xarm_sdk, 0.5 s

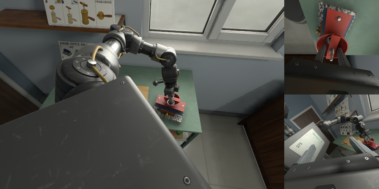R 362 -102 602, -37 93 -7, 88 32 -36, 110. L 477 358 172, 16 -19 -97, 80 60 1, 38. Head 60 54. Camera 88 63 823, 30 51 -81, 86 -51 0
right.set_servo_cartesian([362.3, -102.3, 601.8, -101.0, -68.5, 32.1])
right.set_gripper_position(850)
left.set_servo_cartesian([477.1, 358.1, 171.7, 179.4, 14.2, 127.0])
left.set_gripper_position(292)
head.move(59.5, 53.9)

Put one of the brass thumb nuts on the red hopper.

right.set_servo_cartesian([362.1, -102.4, 601.9, -101.0, -68.5, 31.9])
left.set_servo_cartesian([463.5, 368.3, 232.6, 175.6, 12.0, 121.5])
